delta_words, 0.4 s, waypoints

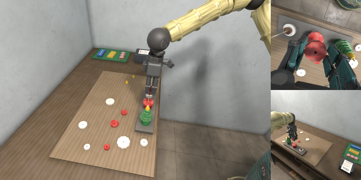R 96 436 551, -1 100 0, -16 0 -99, 47. Camera 607, 3 64 77, 100 -5 0

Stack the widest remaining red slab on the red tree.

R down 54 away 1 close 10
